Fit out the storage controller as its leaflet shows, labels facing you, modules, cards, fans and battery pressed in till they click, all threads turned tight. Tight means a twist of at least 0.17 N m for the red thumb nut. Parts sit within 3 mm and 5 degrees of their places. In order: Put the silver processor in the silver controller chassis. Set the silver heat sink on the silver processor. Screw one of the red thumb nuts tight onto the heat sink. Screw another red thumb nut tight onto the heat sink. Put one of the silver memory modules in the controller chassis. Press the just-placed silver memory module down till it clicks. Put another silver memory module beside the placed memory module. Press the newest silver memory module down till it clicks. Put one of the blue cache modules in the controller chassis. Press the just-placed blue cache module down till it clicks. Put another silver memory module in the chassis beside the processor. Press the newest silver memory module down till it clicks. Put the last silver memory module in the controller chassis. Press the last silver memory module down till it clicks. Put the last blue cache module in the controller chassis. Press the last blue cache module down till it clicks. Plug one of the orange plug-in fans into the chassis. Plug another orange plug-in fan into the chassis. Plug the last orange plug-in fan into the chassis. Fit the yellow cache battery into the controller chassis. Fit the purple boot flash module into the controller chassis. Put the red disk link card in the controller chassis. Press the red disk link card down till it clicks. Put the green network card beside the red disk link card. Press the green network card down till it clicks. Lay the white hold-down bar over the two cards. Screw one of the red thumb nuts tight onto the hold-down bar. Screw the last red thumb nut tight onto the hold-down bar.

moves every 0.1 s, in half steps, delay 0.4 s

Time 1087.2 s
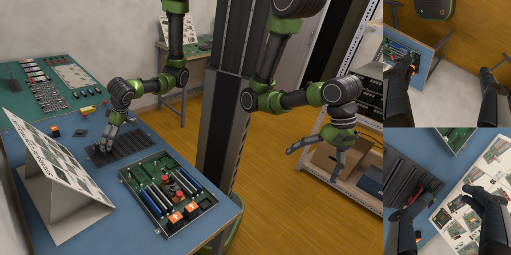C534 R421648434472589464503464407058t500462646i512537647m488537647e483605509 L595617382468595497580525446126t500575645i512426647m488426646e567604460

R367496572530468486500
R364496570527468484500
R360494568523466482500
R360494565519466481500
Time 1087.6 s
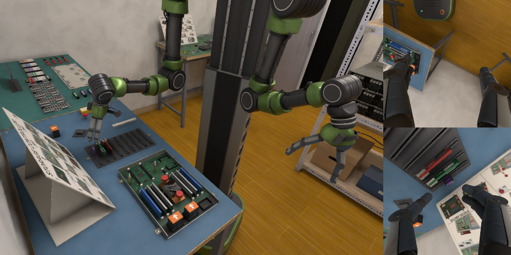C534 R403648447477595481518485403058t500462646i512537647m488537647e478605502 L595617382468595497580525446126t500575645i512426647m488426646e567604460

R359494562514464481500
R358496560510464485500
R361506559506466490500
R372520554503468495500
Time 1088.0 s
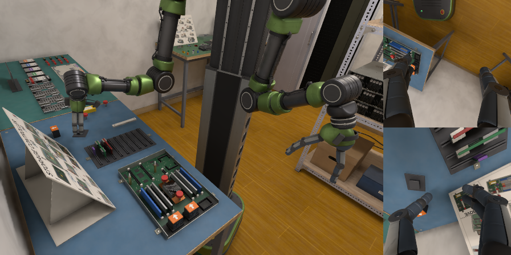C534 R382648458488599493535497406058t500462646i512537647m488537647e465603493 L595617382468595497580525446126t500575645i512426647m488426646e567604460

R402540540503474499500
R438554523502480501500
R470546510
hold
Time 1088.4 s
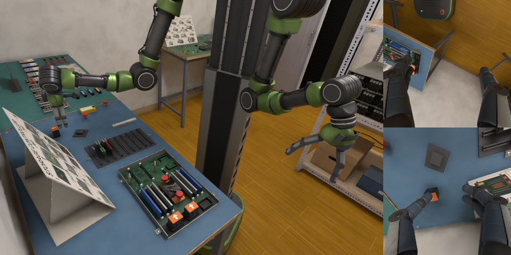C534 R359648468499600499552499415058t500462646i512537647m488537647e448598489 L595617382468595497580525446126t500575645i512426647m488426646e567603460

hold
hold
hold
hold
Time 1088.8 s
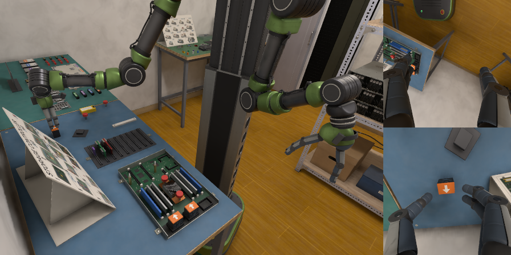C534 R347655473501600500562500422058t500462646i512537647m488537647e438594488 L594617382468595497580525446126t500575645i512426647m488426646e567603460

hold
R503498499
R504498498
hold
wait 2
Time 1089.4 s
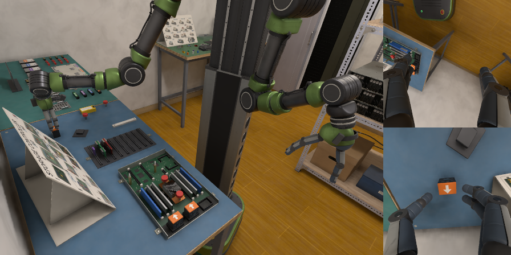C534 R346656473500600500563500422058t500462646i512537647m488537647e438594488 L595617382468595497580525446126t500575645i512426647m488426646e567603460

hold
R504508505
R507520507
R507536507
R506544506t500504500i500496500m500496500
